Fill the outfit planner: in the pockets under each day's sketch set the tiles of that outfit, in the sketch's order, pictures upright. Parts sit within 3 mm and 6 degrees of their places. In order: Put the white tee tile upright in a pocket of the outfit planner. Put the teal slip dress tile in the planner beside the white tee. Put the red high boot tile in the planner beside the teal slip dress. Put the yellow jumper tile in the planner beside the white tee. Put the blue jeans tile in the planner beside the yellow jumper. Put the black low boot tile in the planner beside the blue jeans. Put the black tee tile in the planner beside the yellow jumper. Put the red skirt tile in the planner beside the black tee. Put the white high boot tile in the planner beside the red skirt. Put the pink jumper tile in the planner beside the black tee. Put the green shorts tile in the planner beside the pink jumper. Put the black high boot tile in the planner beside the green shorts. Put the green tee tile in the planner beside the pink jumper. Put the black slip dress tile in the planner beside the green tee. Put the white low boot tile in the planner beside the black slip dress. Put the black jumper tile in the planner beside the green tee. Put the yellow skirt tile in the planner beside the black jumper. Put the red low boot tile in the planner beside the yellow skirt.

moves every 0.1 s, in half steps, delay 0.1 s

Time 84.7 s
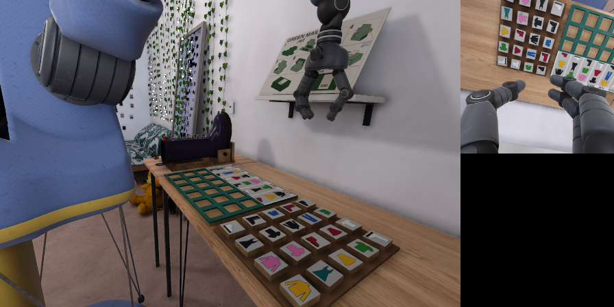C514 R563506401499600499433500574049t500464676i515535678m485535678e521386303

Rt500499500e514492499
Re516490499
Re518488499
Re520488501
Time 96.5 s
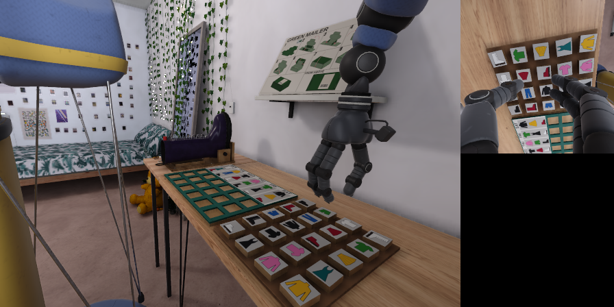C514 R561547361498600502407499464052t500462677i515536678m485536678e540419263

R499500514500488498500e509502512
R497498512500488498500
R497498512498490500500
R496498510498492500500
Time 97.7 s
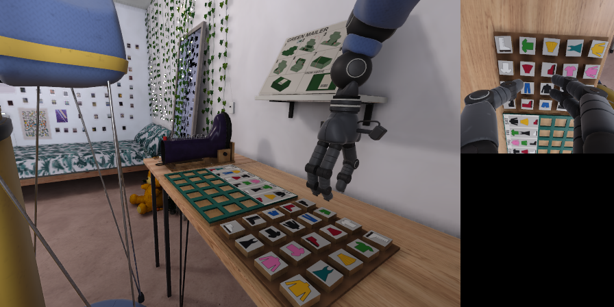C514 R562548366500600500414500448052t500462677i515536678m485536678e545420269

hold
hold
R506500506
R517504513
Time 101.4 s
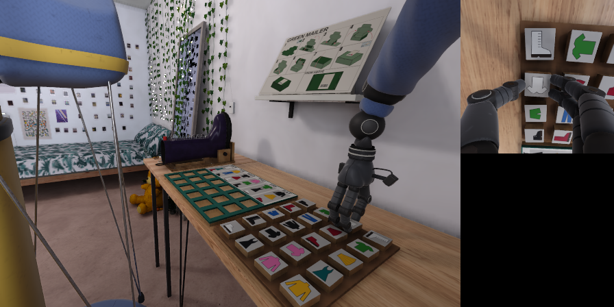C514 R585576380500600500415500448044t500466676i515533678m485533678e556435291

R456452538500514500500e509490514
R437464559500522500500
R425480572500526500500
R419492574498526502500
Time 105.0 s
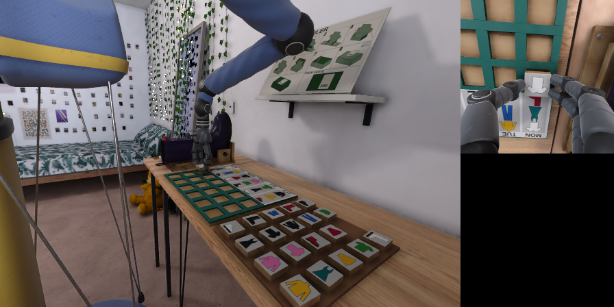C514 R469574491500600500447500585044t500466676i515533678m485533678e545447428

R498508498
R498508500
R498508500
R498508500
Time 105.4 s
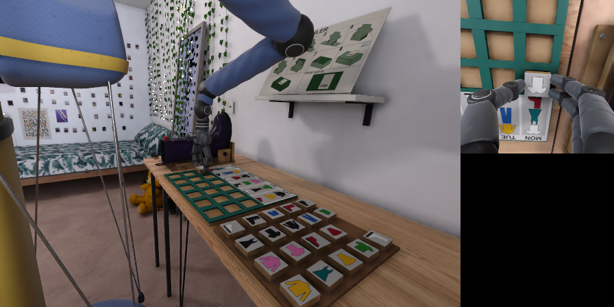C514 R469576491500600500447500585044t500466676i515533678m485533678e545448428

R498508500
hold
hold
hold
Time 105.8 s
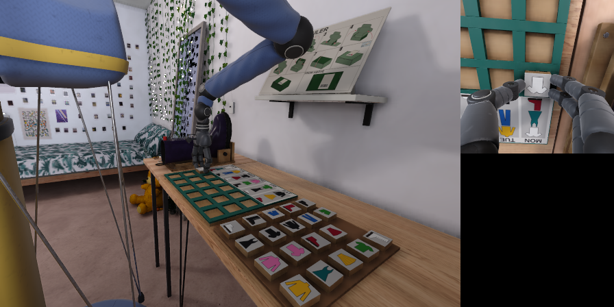C514 R469578491500600500447500585045t500466676i515533678m485533678e545449427

R498500500t500511497i500491498m500491498
Rt500499500i500499500m500499500
Rt500499500i500501500m500501500
Rt500498500i500503500m500503500
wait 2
R498492498t500499500
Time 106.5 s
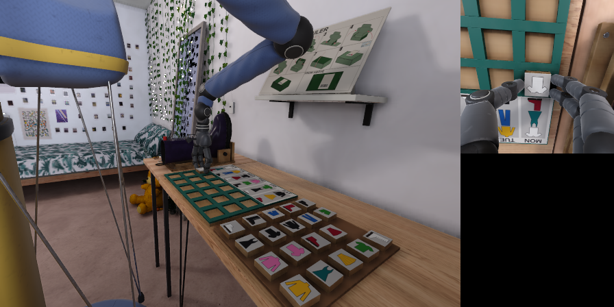C514 R469578491500600500447500585050t500464676i515536678m485536678e545449427

R496480498
R504466490t500499500
R515456469
R525458445t500499500e538468454
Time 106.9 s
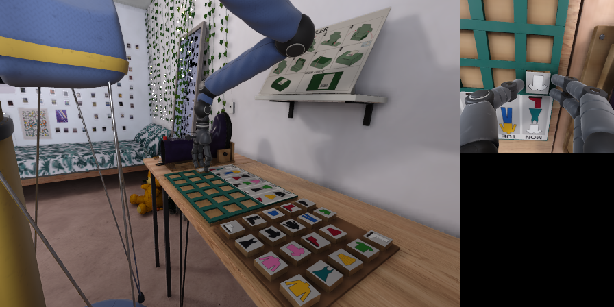C514 R470573489500600500447500585051t500463676i515536678m485536678e548446424

R536472422e547474432
R544488408e550484414
R548496404498498500500
R548498406
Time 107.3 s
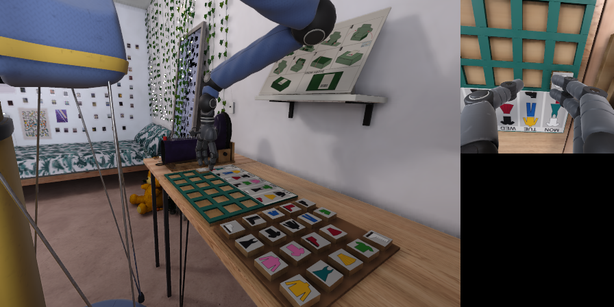C514 R479568471500600501447499585052t500462676i515536678m485536678e558441407

R546498408
R546498406e537488396
R548498404e533484392
R546498406e529484389
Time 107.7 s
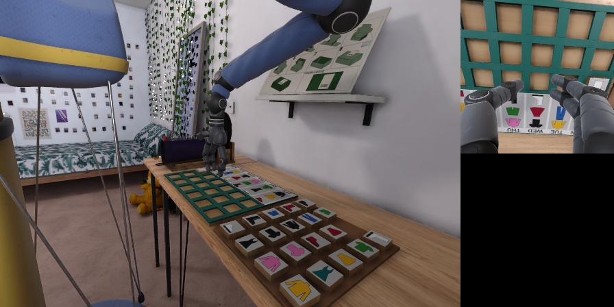C514 R489568451500600500446500584052t500462676i515536678m485536678e566439385

R546498406e524486381
R546500406e520486375
R546500404e514484371
R546498404500498498500e508482369
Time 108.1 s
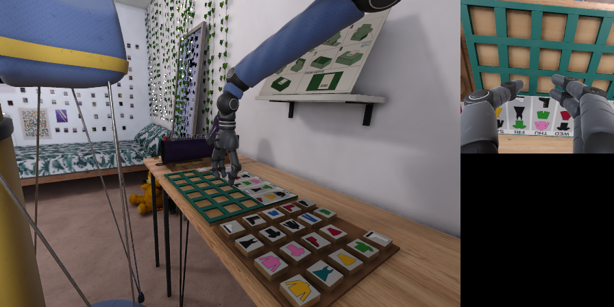C514 R500568430500600500446500584052t500462676i515536678m485536678e571435358

R548498406e502480366
R548498406e494478364
R548498404e486476365
R546498406
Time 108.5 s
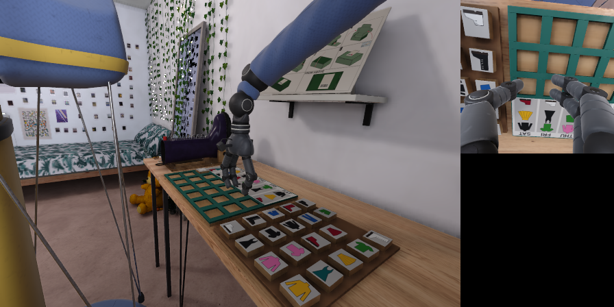C514 R511568408500600500445500584052t500462676i515536678m485536678e569431330

R546498406
R546498406
R546498404498498500500e460472372
R548496404e454468378
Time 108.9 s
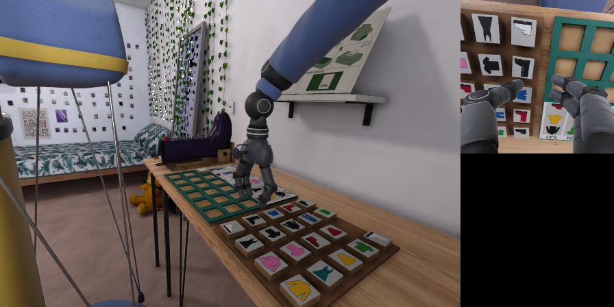C514 R521568387500600500445500584052t500462676i515536678m485536678e562425301

R548496406e446474380
R546498406e443474387
R546498406
R548496406
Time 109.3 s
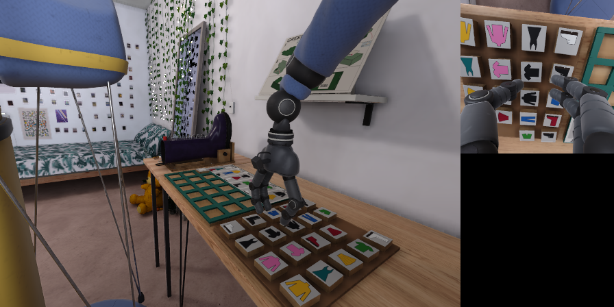C514 R532568366500600500444500583052t500462676i515536678m485536678e550420276

R548498406
R544500406
R542500412500498498500
R537504426
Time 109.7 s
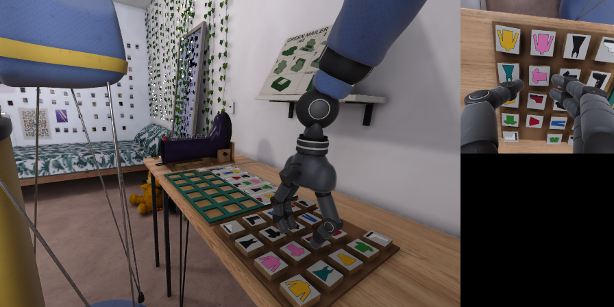C514 R542568346499600500444500583052t500462676i515536678m485536678e536415258

R527510443
R518516463
R507518486
R500514496
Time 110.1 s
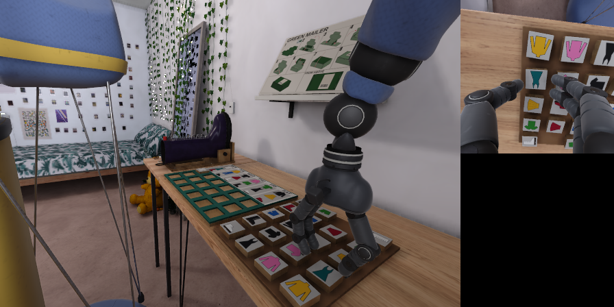C514 R548572335500600500444500583052t500462676i515536678m485536678e532415254

hold
R496498502
hold
hold
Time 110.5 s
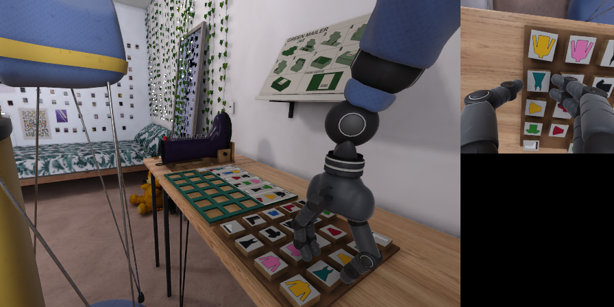C514 R548573335500600500444500583052t500462676i515536678m485536678e532415254

R496504502
R496510504
R498516504
R498520502
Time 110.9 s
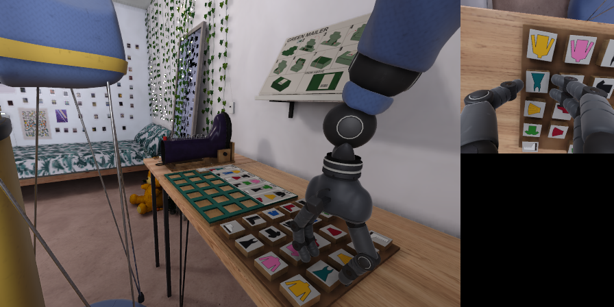C514 R547575335500600500444500583052t500462676i515536678m485536678e534416256

R498516500500500500500
R498510500
hold
Rm500501500
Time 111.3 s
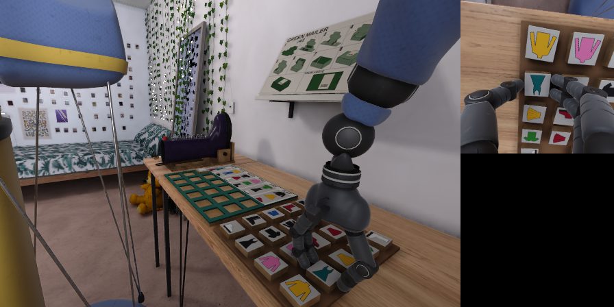C514 R548579335500600500444500583051t500462676i515535678m485535678e535416257

Ri500502500
hold
Rt500504500i500497500m500497500
Rt500505500m500496500
Ri500496500m500496500
Ri500498500m500498500
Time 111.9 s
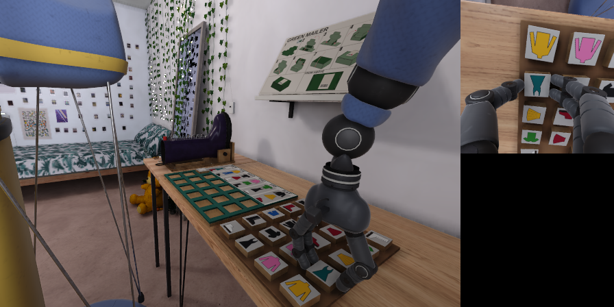C514 R547579335500600500444500583047t500464677i515534678m485534678e535417258

Rt500511497i500492498m500492498
Rt500520494i500486496m500486496
R498496500t500522493i500484496m500484496
R498484500i500483496m500483496
R494470504
R485456519
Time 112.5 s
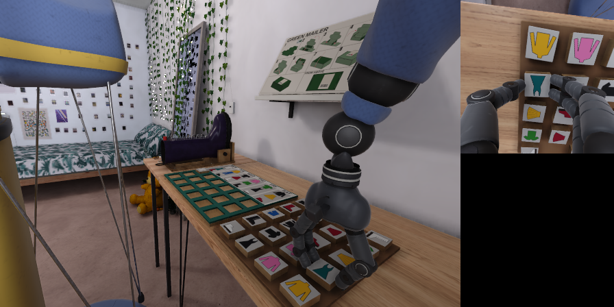C514 R547576336500600500444500583044t500466676i515533677m485533678e534416256

R476448537
R459458562
R446476583
R440490591
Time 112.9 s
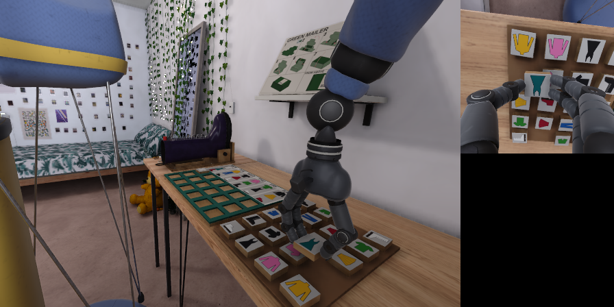C514 R539568348500600500444500583044t500466676i515533677m485533678e538417261

R440496593e560524579
R438498589500502502500e560522589
R438496591e556526591
R438496589e553530598
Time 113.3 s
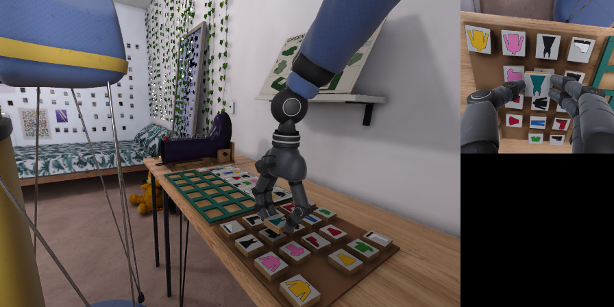C514 R527568368500600500445500583044t500466676i515533677m485533678e552423280

R438498591
R440498591
R438496591
R440496591500502500500e538530620
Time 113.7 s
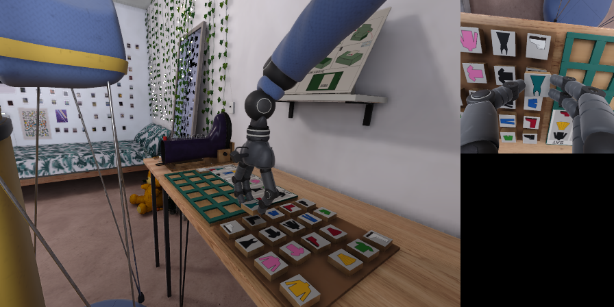C514 R514568388500600500444500583044t500466676i515533677m485533678e563430306

R440498591e532528629
R438498591
R438496591
R438496591e508528630
